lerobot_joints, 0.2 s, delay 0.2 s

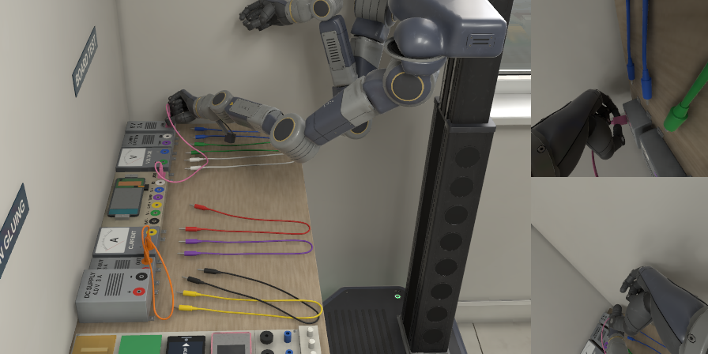R joints -57 32 37 143 -53 -89 71, 432 -226 331, 89 19 -42, 21 -98 0, 14, tips 17 27 106, 17 68 108, 6 43 74, -10 40 66, -21 39 60. L joints -20 54 -60 39 -9 -14 -17, 648 -222 50, 91 -3 -41, 4 100 2, 1, tips 13 -36 104, 18 -59 107, 7 -45 63, -10 -42 57, -22 -41 52. Torso joints 614. Base. Camera 422 1518 999, -3 -83 -55, -100 3 1
{"right_j1.pos": -56.6, "right_j2.pos": 32.1, "right_j3.pos": 37.4, "right_j4.pos": 143.4, "right_j5.pos": -53.4, "right_j6.pos": -88.5, "right_j7.pos": 70.8, "right_grip.pos": 15, "right_thumb_x.pos": 17.2, "right_thumb_y.pos": 26.6, "right_thumb_z.pos": 106.3, "right_index_x.pos": 17.1, "right_index_y.pos": 67.7, "right_index_z.pos": 107.8, "right_middle_x.pos": 6.5, "right_middle_y.pos": 43.5, "right_middle_z.pos": 73.9, "right_ring_x.pos": -10.1, "right_ring_y.pos": 40.4, "right_ring_z.pos": 66.4, "right_little_x.pos": -21.5, "right_little_y.pos": 39.0, "right_little_z.pos": 59.6, "left_j1.pos": -20.2, "left_j2.pos": 54.0, "left_j3.pos": -60.3, "left_j4.pos": 38.7, "left_j5.pos": -9.3, "left_j6.pos": -14.3, "left_j7.pos": -17.3, "left_grip.pos": 1, "left_thumb_x.pos": 13.2, "left_thumb_y.pos": -35.7, "left_thumb_z.pos": 103.9, "left_index_x.pos": 18.3, "left_index_y.pos": -58.8, "left_index_z.pos": 107.3, "left_middle_x.pos": 6.8, "left_middle_y.pos": -44.7, "left_middle_z.pos": 63.0, "left_ring_x.pos": -10.2, "left_ring_y.pos": -41.8, "left_ring_z.pos": 56.7, "left_little_x.pos": -21.6, "left_little_y.pos": -41.1, "left_little_z.pos": 51.5, "t1.pos": 613.8, "forward.pos": 0.0, "left.pos": 0.0, "turn_left.pos": 0.0}

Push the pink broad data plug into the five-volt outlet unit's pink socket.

{"right_j1.pos": -56.6, "right_j2.pos": 32.5, "right_j3.pos": 37.2, "right_j4.pos": 143.4, "right_j5.pos": -53.7, "right_j6.pos": -88.7, "right_j7.pos": 70.5, "right_grip.pos": 15, "right_thumb_x.pos": 16.5, "right_thumb_y.pos": 25.8, "right_thumb_z.pos": 105.8, "right_index_x.pos": 17.0, "right_index_y.pos": 67.5, "right_index_z.pos": 107.8, "right_middle_x.pos": 6.5, "right_middle_y.pos": 43.5, "right_middle_z.pos": 74.0, "right_ring_x.pos": -10.1, "right_ring_y.pos": 40.6, "right_ring_z.pos": 66.5, "right_little_x.pos": -20.8, "right_little_y.pos": 39.1, "right_little_z.pos": 59.1, "left_j1.pos": -19.1, "left_j2.pos": 54.1, "left_j3.pos": -61.8, "left_j4.pos": 40.2, "left_j5.pos": -7.3, "left_j6.pos": -15.8, "left_j7.pos": -18.4, "left_grip.pos": 0, "left_thumb_x.pos": 21.0, "left_thumb_y.pos": -55.1, "left_thumb_z.pos": 92.5, "left_index_x.pos": 23.4, "left_index_y.pos": -36.7, "left_index_z.pos": 92.3, "left_middle_x.pos": 6.8, "left_middle_y.pos": -44.8, "left_middle_z.pos": 62.6, "left_ring_x.pos": -10.6, "left_ring_y.pos": -42.1, "left_ring_z.pos": 56.5, "left_little_x.pos": -21.6, "left_little_y.pos": -42.1, "left_little_z.pos": 50.5, "t1.pos": 613.1, "forward.pos": 0.0, "left.pos": 0.0, "turn_left.pos": 0.0}
